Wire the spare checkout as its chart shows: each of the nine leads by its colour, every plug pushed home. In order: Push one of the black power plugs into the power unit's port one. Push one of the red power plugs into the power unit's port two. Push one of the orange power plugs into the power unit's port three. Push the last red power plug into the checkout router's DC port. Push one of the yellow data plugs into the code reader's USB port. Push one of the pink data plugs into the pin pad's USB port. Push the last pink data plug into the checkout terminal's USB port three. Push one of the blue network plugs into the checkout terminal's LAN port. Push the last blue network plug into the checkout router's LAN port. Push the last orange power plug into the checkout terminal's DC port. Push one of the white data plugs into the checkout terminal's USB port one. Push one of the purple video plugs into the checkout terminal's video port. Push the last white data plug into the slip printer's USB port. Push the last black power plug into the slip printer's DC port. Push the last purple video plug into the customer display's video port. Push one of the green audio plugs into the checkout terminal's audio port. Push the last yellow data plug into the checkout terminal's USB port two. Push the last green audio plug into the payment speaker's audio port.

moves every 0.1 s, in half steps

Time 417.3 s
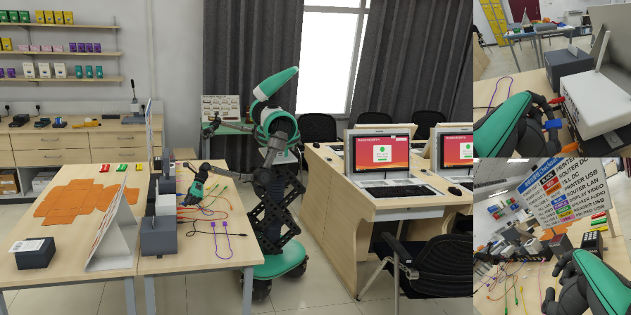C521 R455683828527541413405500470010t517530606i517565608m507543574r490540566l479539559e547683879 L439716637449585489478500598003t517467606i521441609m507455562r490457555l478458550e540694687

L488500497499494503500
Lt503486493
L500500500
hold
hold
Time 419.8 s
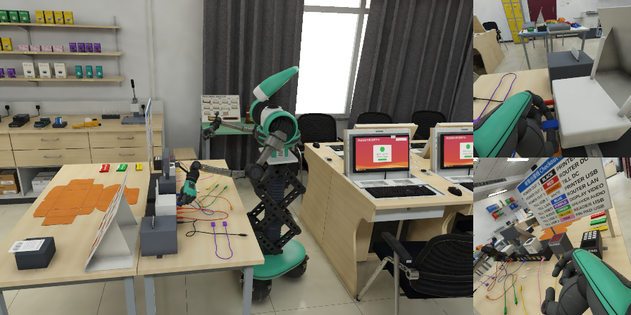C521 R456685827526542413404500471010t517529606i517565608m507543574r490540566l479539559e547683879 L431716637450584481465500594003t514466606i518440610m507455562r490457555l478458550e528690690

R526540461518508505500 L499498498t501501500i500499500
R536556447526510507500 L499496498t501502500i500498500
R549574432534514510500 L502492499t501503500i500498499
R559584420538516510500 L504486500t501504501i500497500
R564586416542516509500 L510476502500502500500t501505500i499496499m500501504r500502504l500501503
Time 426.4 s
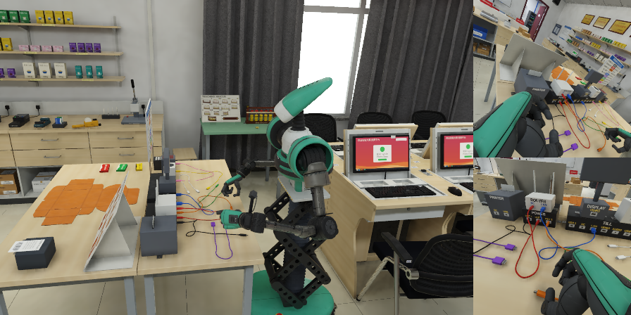C521 R498722674503585448400500494011t517529606i518565607m507543574r490540566l479539559e594689745 L498683564498540591600500502010t517471606i517435608m507456574r490460566l479461559e595693556

R503512492500496500500
R503524488500496500500
R505534487500496500500
R504540489
R503540492501498502500
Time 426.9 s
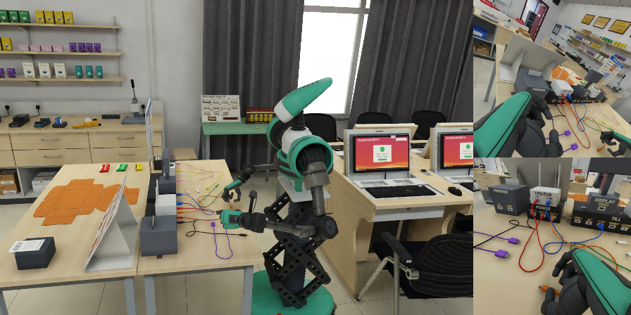C521 R499730671505586448400500491011t517529606i518565607m507543574r490540566l479539559e593690744 L498683565498540591600500502010t517471606i517435608m507456574r490460566l479461559e595693556

R502532495
R501522497
R500510500
hold
hold
R500502500502498499500
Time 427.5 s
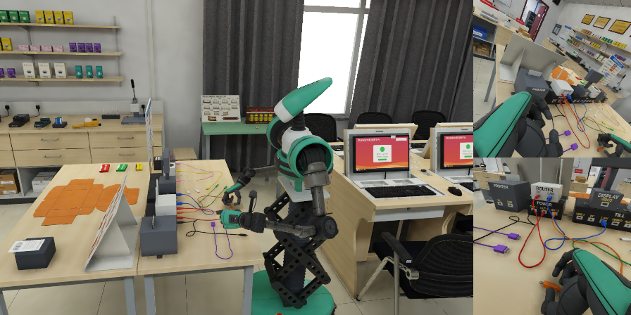C521 R499734671505586449400499490011t517529606i518565607m507543574r490540566l479539559e594691743 L498683565498540591600500502010t517471606i517435608m507456574r490460566l479461559e595693556

R500508500
R500512500500496500500
R500512500
R500510500
R502510499
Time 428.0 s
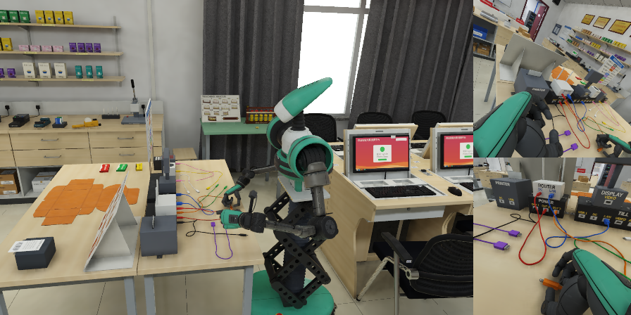C521 R499736671506586449401500488011t517529606i518565607m507543574r490540566l479539559e592691744 L498683565498540591600500502010t517471606i517435608m507456574r490460566l479461559e595693556

R502508499
R500506500
R500506500
R500506500
R500506500
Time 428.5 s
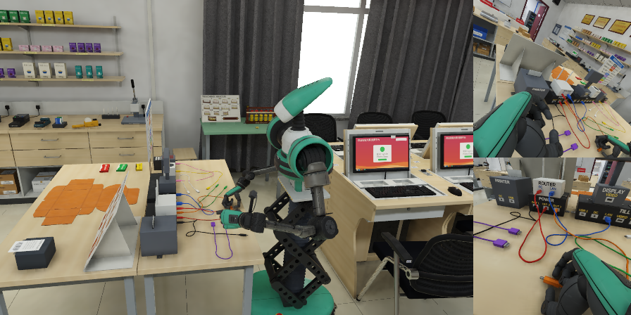C521 R499738671506586449401500488011t517529606i518565607m507543574r490540566l479539559e593691743 L498683565498540591600500502010t517471606i517435608m507456574r490460566l479461559e595693556

R500506500
R500508500m499501500
R500498500
R500498500
hold
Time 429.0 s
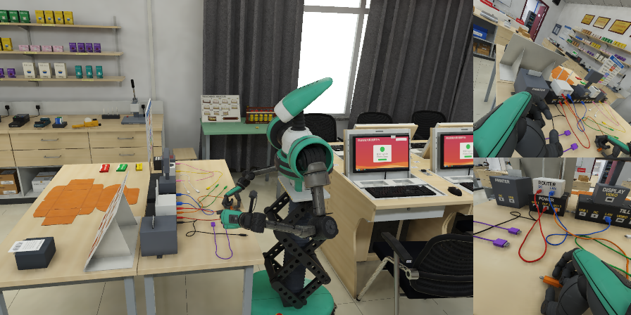C521 R499739671506586449401500488011t517529606i518565607m506544574r490540566l479539559e593691743 L498683565498540591600500502010t517471606i517435608m507456574r490460566l479461559e595693556

hold
hold
hold
hold
Rt500503500i500497500
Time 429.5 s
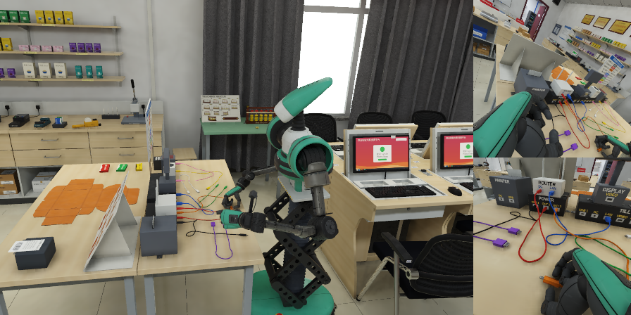C521 R499739671506586449401500488011t517529606i518565607m506544574r490540566l479539559e592691743 L498683565498540591600500502010t517471606i517435608m507456574r490460566l479461559e595693556

R500500500t500505500i500496500
Ri500495500
Ri500495500
Ri501495500
Rt500501500i501495500
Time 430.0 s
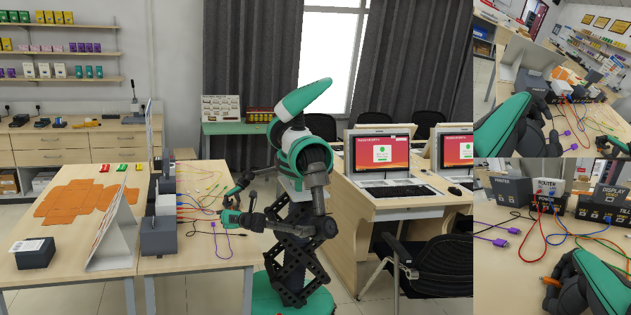C521 R499739671506586449401500488003t517534606i518559608m506544574r490540566l479539559e592691743 L498683565498540591600500502010t517471606i517435608m507456574r490460566l479461559e595693556

Rt500502500i501495500
Rt500502499i500496498
Rt501511495i502489494m500500497r500501498l500500498
Rt502518490i503484489r500500497
Rt503519489i504483489m501500497l501500497
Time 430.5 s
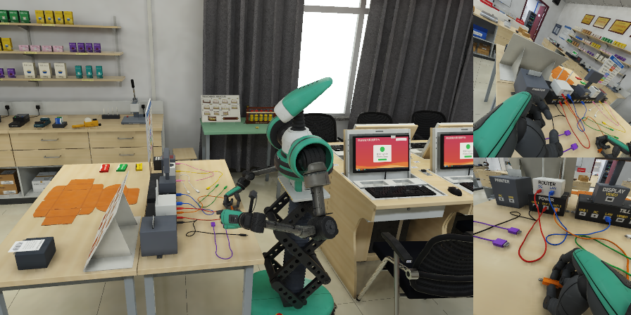C521 R499739671506586449401500488000t517535606i520556608m506544572r490541564l479539558e592691743 L498683565498540591600500502010t517471606i517435608m507456574r490460566l479461559e595693556

R500500500i503482488m501500497r500500497
Rt502517491i503484490m500500497r500500497l501501498
Rt502512494i503488493m500500497l500500498
Rt501508496i502491495m500500497r500500497l500500498
Rm500500497l500500498
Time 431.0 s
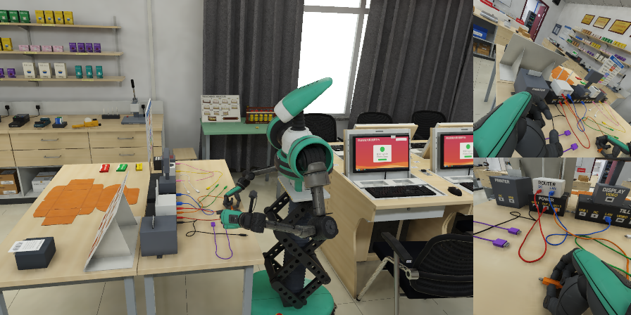C521 R499739671506586449401500488000t518535606i518556608m507544567r490540560l479540554e592691743 L498683565498540591600500502010t517471606i517435608m507456574r490460566l479461559e595693556

R500500500m500500497r500501497l500501498
R500494500m500500497l500501498
R500488500
R498480501500502500500t501509495m500501498r500501498l500501499
R492472502500506500500
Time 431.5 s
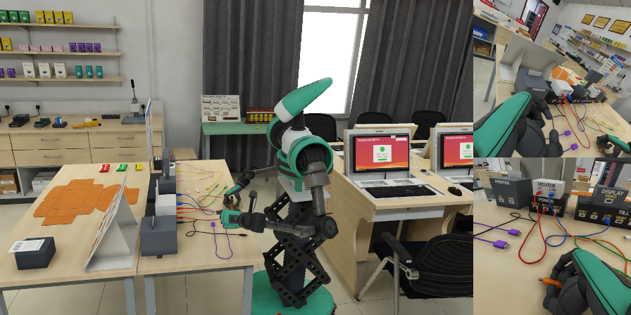C521 R499737671506586449401500488000t518535606i519556608m507544563r490541557l478541552e593691743 L498683565498540591600500502010t517471606i517435608m507456574r490460566l479461559e595693556

R482468504499514498500
R470466508500524500500r499502499
R455468513500536500500
R443470514500546500500
R436476515500552500500t501511494i501489493e493536412
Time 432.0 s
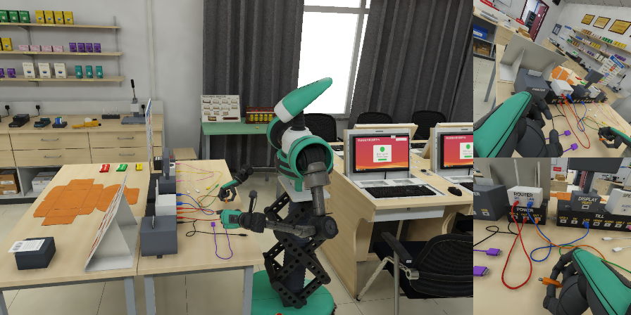C521 R491729673495586449400500509001t518535606i519556608m507545562r490543556l478542551e594697731 L498683565498540591600500502010t517471606i517435608m507456574r490460566l479461559e595693556

R433480517500556500500t502513493i502487492e476532427
R429482519500558500500t502515492i503486491e458530445
R427484520502558499500t502517490i503484489e442528455
R429490519502558499500t502518489i504483488e433524459
R429494519503558501500t502519489e425520465
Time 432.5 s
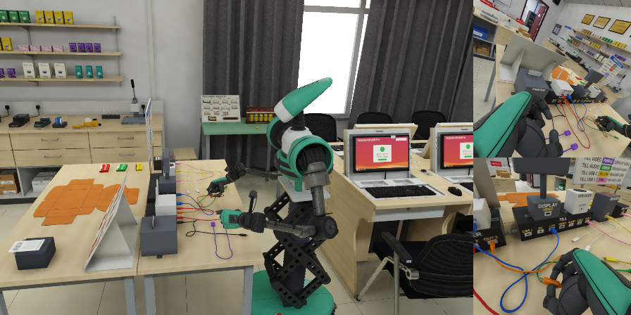C521 R471724679470586458420501561001t518535606i519556608m507545562r490543556l478542551e583704716 L498683565498540591600500502010t517471606i517435608m507456574r490460566l479461559e595693556

R431500518503558501500i503482488e418514469
R431502518500558500500e411508472
R429504519500556500500e404502476
R431508518502554499500e400496477
R431510513502548499500e401488484
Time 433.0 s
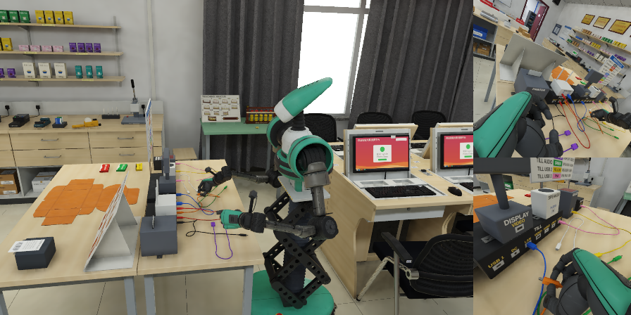C521 R452726685453586479460501592000t518535606i519556608m507545562r490543556l478542551e559706710 L498683565498540591600500502010t517471606i517435608m507456574r490460566l479461559e595693556

R435512509500540500500e404480491
R438516505500528500500e413476500
R445520500500518500500e425474505
R454520498e440476509
R463518498500502500500e456480510
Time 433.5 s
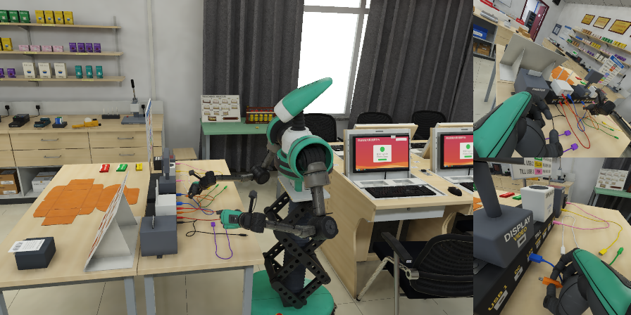C521 R437730686449586491483500599000t518535606i519556608m507545562r490543556l478542551e538700710 L498683565498540591600500502010t517471606i517435608m507456574r490460566l479461559e595693556

R476514496500500500500e470486508
R486508498e480490505
Rt502516490i503484489l500500499e491496504
R497500499t501512493i502488492m500500499
R500500500t501508495i501491494
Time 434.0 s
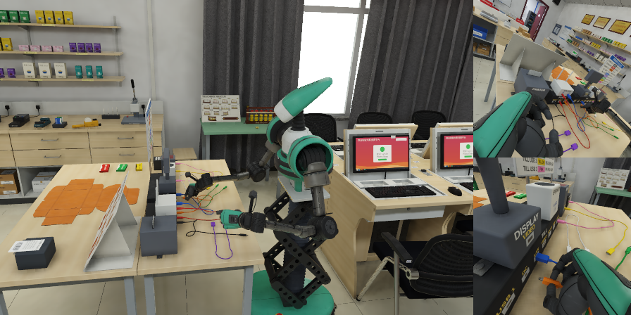C521 R433732686449586491483500599000t518535606i519556608m507545562r489543556l478542551e534697711 L498683565498540591600500502010t517471606i517435608m507456574r490460566l479461559e595693556

hold
hold
Rt501509496m500500501
R497500499
R489502496500504496500
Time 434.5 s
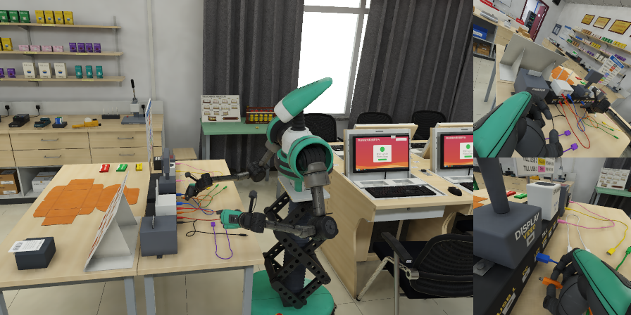C521 R433732686449586491483500599001t518535606i518556608m507545562r489543556l478542550e533697711 L498683565498540591600500502010t517471606i517435608m507456574r490460566l479461559e594693556

R481502494501506493500e469482486
R477502493501508493500e462476485
R478502495501506493500e464478486
R488500497500504496500t501510495i502490494
hold
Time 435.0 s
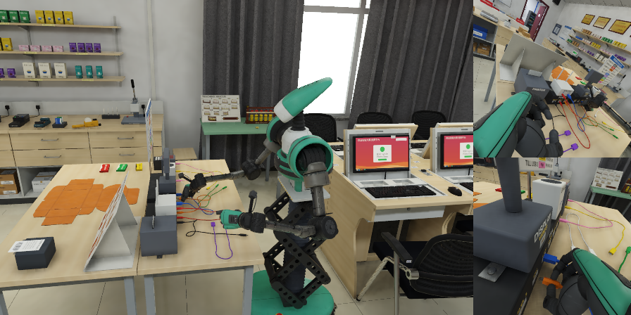C521 R428733685454589494488500599001t518535606i519556608m507545562r489543556l478542550e526693707 L498684565498540591600500502010t517471606i517435608m507456574r490460566l479461559e595693556

hold
R500498500
hold
R499496498
R497494499
R492494497
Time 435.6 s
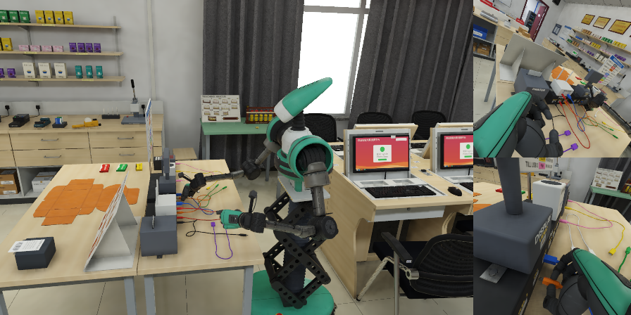C521 R428732685454589494488500599001t518535606i519556608m507545562r489543556l478542550e526693707 L498683565498540591600500502010t517471606i517435608m507456574r490460566l479461559e595693556

R488498499
R490498498
R495500498
hold
Rt502512494i502488493
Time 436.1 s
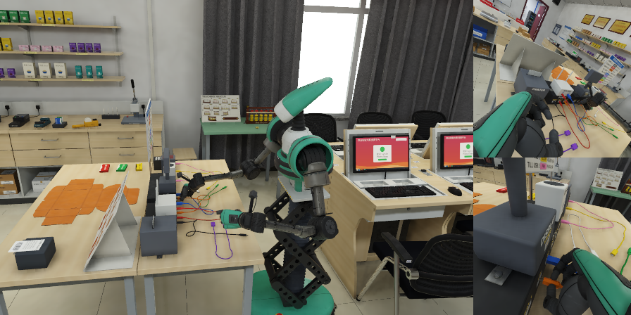C521 R426732684454589494488500599001t517535606i519556608m507545563r489543556l478542550e524692706 L498683565498540591600500502010t517471606i517435608m507456574r490460566l479461559e595693556

Rt502514493i503487492
Rt502516491i502485490
Rt503518489i501482487
Rt504519489i504482487
R496500500500504500500t504517490i504483488
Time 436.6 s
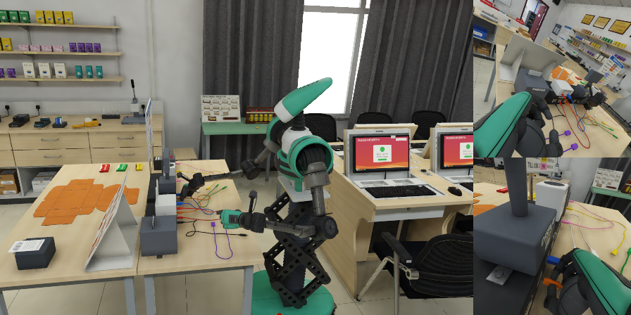C521 R426732684454589494489500599000t517535606i518556608m507545563r489543556l478542550e524692706 L498683565498540591600500502010t517471606i517435608m507456574r490460566l479461559e595693556

R491500500500508500500t504516491i504484489
R488498499500510500500t503515492i503485490
R484498499500512500500t504518490i504483488
R481498498500512500500t505521487i505480485
R481498498500510500500t506523485i505478483
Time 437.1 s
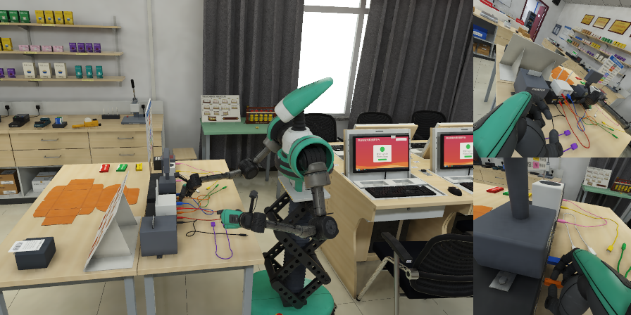C521 R425732684454589499498500600000t515536606i518557608m507545563r489543556l478542550e521689702 L499683565498540591600500502010t517471606i517435608m507456574r490460566l479461559e595693556

R479498499501508502500t507525482i506476480
R477498498501506502500t508527481i507475478
R479498499t507527481
Rt507526481
R483496502
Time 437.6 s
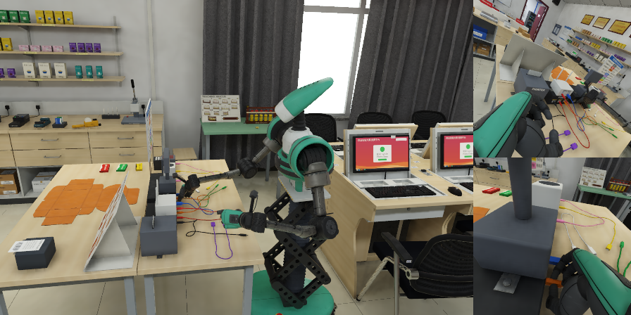C521 R424732683454589501501500600000t514536605i518557609m507545563r489543556l478542550e519687699 L499683565498540591600500502010t517471606i517435608m507456574r490460566l479461559e595693556

hold
Rt507524484i506476481
R487496502t504511494i503487493
R493496503t500499500i500499500
R495496503t501498500i500501500
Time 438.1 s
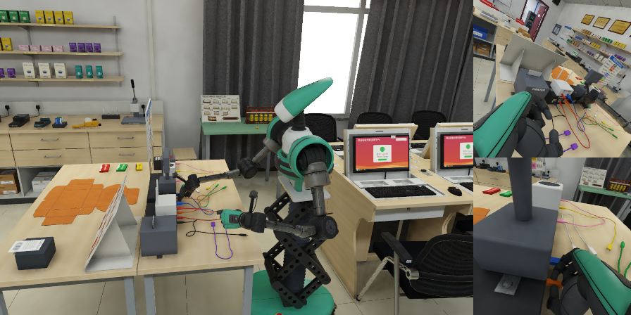C521 R423732684453588500501500600000t512536605i518557609m507545563r489543556l478542550e519688699 L499683565498540591600500502010t517471606i517435608m507456574r490460566l479461559e595693556

R496496502t501498500i500502500
R501494502t501498500i500503500
R505490502t500496500i499504500
R511480504t501497500i499504499m500499503r500499502l500499501
R513472505499498498500t503498501m500499507r501496504l501498505
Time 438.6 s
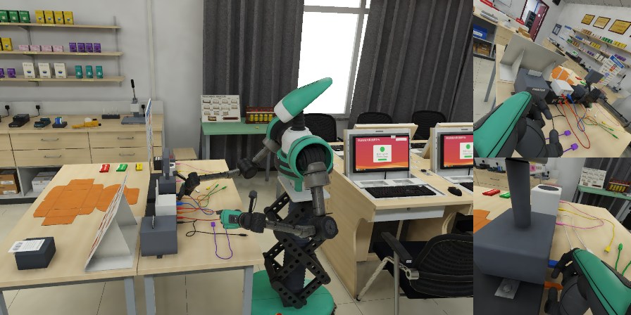C521 R424729684453588500501500600007t514531605i518562608m507544564r490543557l478541551e520688700 L498683565498540591600500502010t517471606i517435608m507456574r490460566l479461559e594693556

R523464511499488498500i500501499m500498507r500499505l501499504
R534462519500478500500t503500501m500499507r500499503l501498504
R544462532500464500500m500500505r500501505l501499504e547530588
R550468540500452500500l501499504e555526609
R547476546499440498500l500501503e563514621
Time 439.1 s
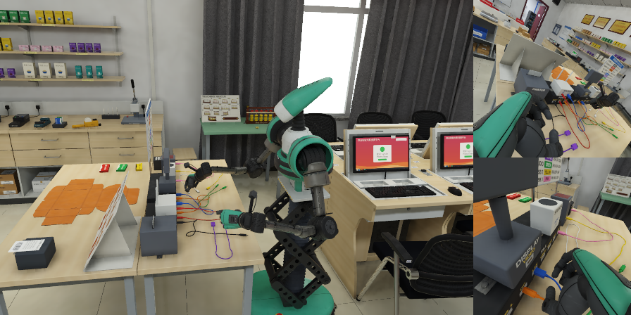C521 R434720691456589487472500596007t517531606i518563608m507543573r490541564l479539558e530694717 L498684565498540591600500502010t517471606i517435608m507456574r490460566l479461559e594693556

R539484548499434498500m500500501r500500502l500500502e564498622
R522486545500430500500l500500501e555478618
R508494543500430500500r500499501e542464611
R496498542499430498500r500499501
R491500542499430498500
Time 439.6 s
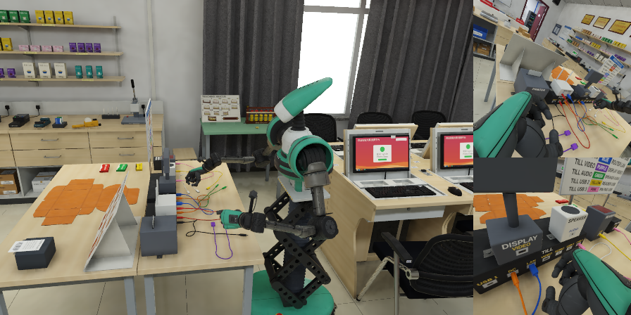C521 R438718701473589464421501561007t517531606i518563608m507543574r490540566l479539560e543689746 L498683565498540591600500502010t517471606i517435608m507456574r490460566l479461559e595693556

R490500543498430501500
R490500543498430501500
R486502545498430501500
R482506544497432499500
R476514543498434501500
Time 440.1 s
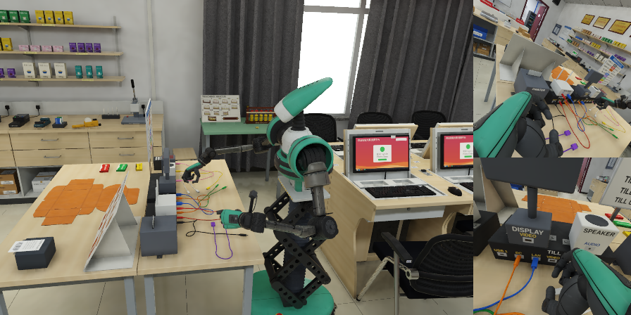C521 R437719709497589455400501509007t517531606i518563608m507543574r490540566l479539560e542673761 L498683565498540591600500502010t517471606i517435608m507456574r490460566l479461559e595693556

R473520540498438501500
R475530532498446501500
R481542520501458502500
R488548512501472502500
R495546507501484502500
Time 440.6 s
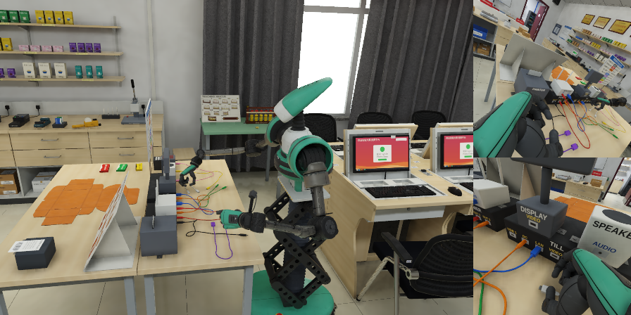C521 R433728716516589457406500466007t517531606i518563608m507543574r490540566l479539560e530675753 L498683565498540591600500502010t517471606i517435608m507456574r490460566l479461559e595693556

R499536503
R501526502500498500500
R501514502
hold
hold
R500500500t500499500i500501500
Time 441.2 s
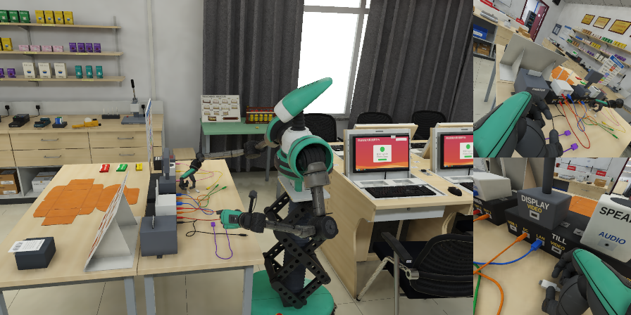C521 R433733717517589457407500463007t517531606i518563608m507543574r490540566l479539560e528677749 L498683565498540591600500502010t517471606i517435608m507456574r490460566l479461559e595693556

R500504500t500498500i500502500
R501508497
R500510496500498500500t500498500
R502510495
R501510497
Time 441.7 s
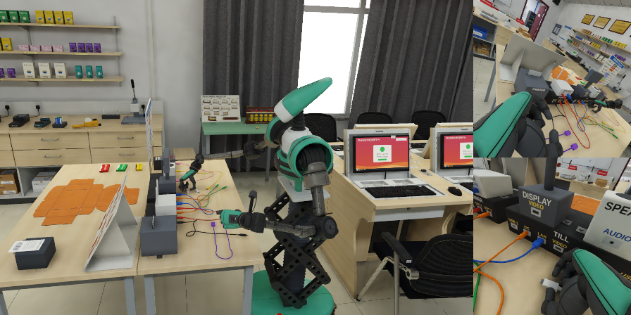C521 R433736716518589457407500462011t517529606i518565608m507543574r490540566l479539560e528677748 L498683565498540591600500502010t517471606i517435608m507456574r490460566l479461559e595693556

R502510499
R500510500
R500508500
R500506500
R500506500
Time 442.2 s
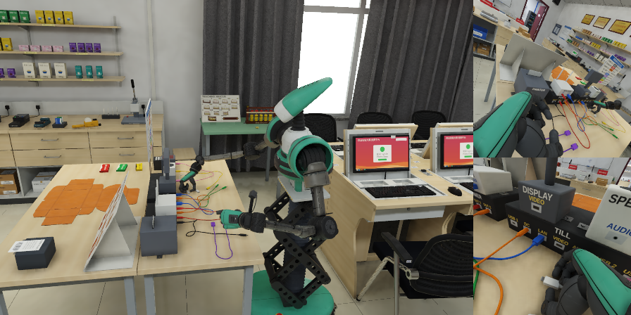C521 R433738716518589457407500462011t517529606i518565608m507543574r490540566l479539560e528678747 L498683565498540591600500502010t517471606i517435608m507456574r490460566l479461559e595693556

R500506500
R500506500
R500500500
hold
hold
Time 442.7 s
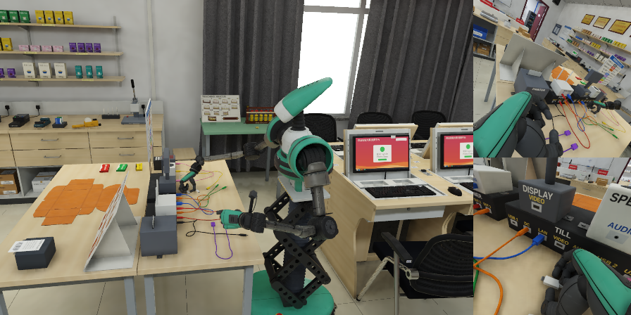C521 R433738716518589457407500462011t518529606i518565608m507543574r490540566l479539560e528678747 L498683565498540591600500502010t517471606i517435608m507456574r490460566l479461559e595693556

hold
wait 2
Rt500505500i500495500
hold
Ri501495500
Ri501495500
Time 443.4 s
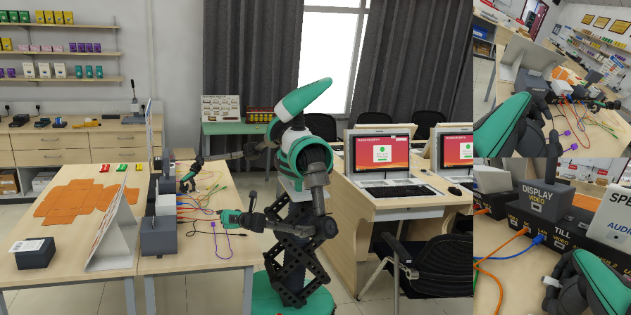C521 R433738716517589457407500462004t518533606i518560608m507543574r490540566l479539560e528678747 L498683565498540591600500502010t517471606i517435608m507456574r490460566l479461559e595693556

Ri500497500
Rt501507496i502491495m500500499r500500499l500500499
Rt502518489i503483488m500500497r500500497l501500497
Rt502520487i504481485
Rt502516491i503484489m500500497r500500497l501501497
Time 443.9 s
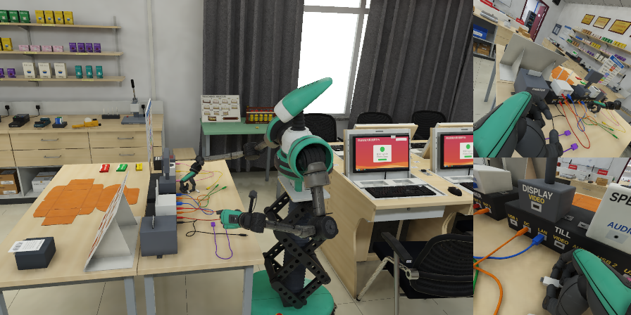C521 R433738716518589458407500462002t518534606i519559608m507543571r490540563l479539557e528678747 L498683565498540591600500502010t517471606i517435608m507456574r490460566l479461559e595693556

Rt501513493i501485492m500500497r500500497l501501497
Rt501513494i502486493m500500497
Rm500500497r500500497l500500498
hold
Rt502513493i496487492m500500497r500501497l500500498
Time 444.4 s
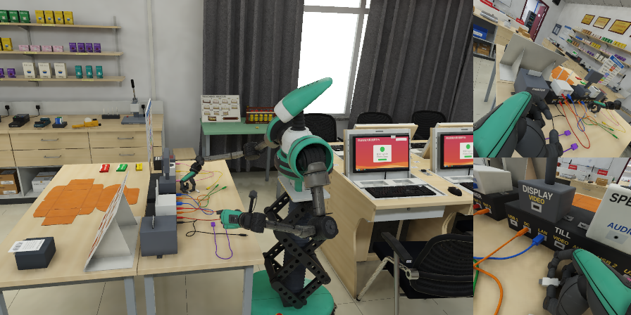C521 R433738716517589457407500462002t517534606i525557608m507543567r490540559l479540554e528678747 L498683565498540591600500502010t517471606i517435608m507456574r490460566l479461559e595693556

R500498500
R500492500i496487491m500500497r500501498l500501498
R502482499
R505472497500502500500t503513493m500501498r499501499
R511460495500510500500
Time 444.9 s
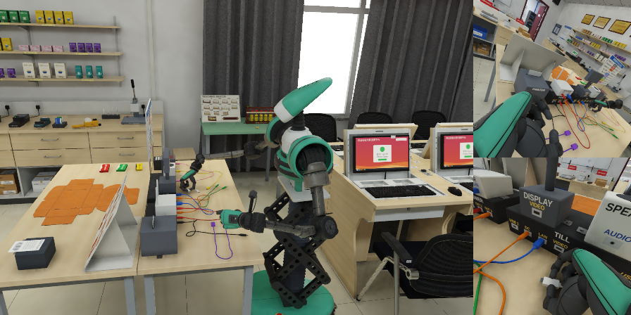C521 R434734715517589457407500463002t518534606i521558609m507544563r490542557l479541551e529677749 L498683565498540591600500502010t517471606i517435608m507456574r490460566l479461559e594693556

R520450490500518500500m500502499r499501499l500501499
R526448481500528500500t503514492i500485490r500501499
R531454472500540500500t503517490i501483488
R530468461500548500500t504520488i502481486
R527482454500554500500t504523485i504479483r500501500
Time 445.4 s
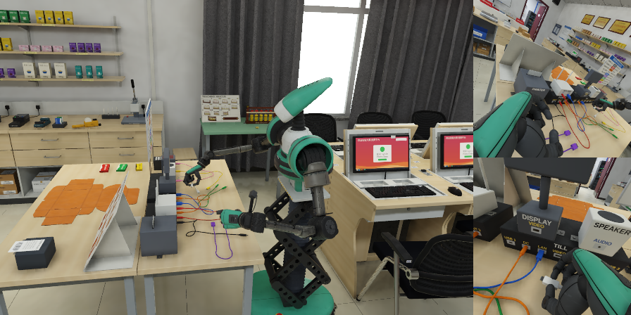C521 R439724710504590456400500491003t519534607i519558608m507546562r490542556l478542551e541673761 L498683565498540591600500502010t517471606i517435608m507456574r490460566l479461559e594693556

R519494448497556499500t503525483i505477482
R513500449498558501500t503528480i506475479
R510502451500560500500
R510502451500562500500
R510504451500562500500i506475479
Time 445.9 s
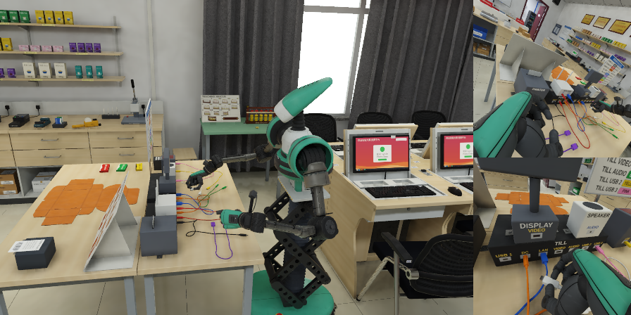C521 R442723696479589460411500547003t520534607i519558608m507546562r490543556l478542551e546684753 L498683565498540591600500502010t517471606i517435608m507456574r490460566l479461559e594693556

R510506451500560500500
R510506451500560500500
R511506450502560499500
R511508450502560499500
R510508448502560499500
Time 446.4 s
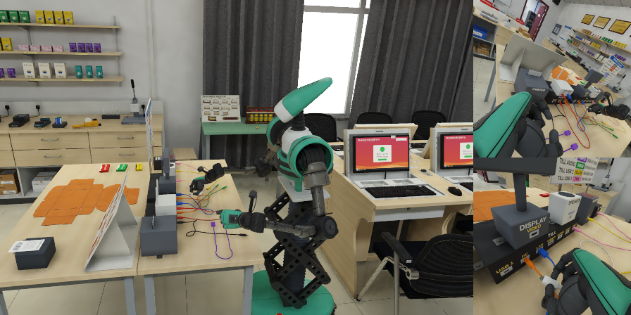C521 R444725685461589476448500585003t520534607i518558608m507546562r490543556l478542551e543698729 L498683565498540591600500502010t517471606i517435608m507456574r490460566l479461559e595693556

R507510450502556499500
R500512453502550499500e466502407
R488516461502540499500t502526481i506476480
R475520472502528499500t502523484i505478483r500500499
R468522480499516498500t501520487i504481487m500500499r500501498l500501499
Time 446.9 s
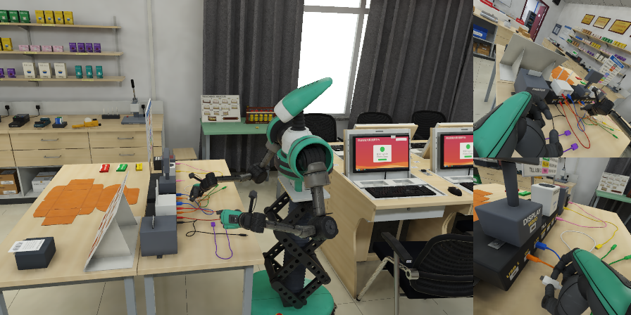C521 R441729675455589492481499598003t520534607i518558608m507546562r490543556l478542550e535698707 L498683565498540591600500502010t517471606i517435608m507456574r490460566l479461559e595693556

R464520486t500515490i503485490m500500498
R470516492500502500500t500516490m500500499r500500499
R479512497t501519488i504482487r500500501l500500501
R488506497t502521486i504480485m500500501
Rt501518489i503483488r499500500
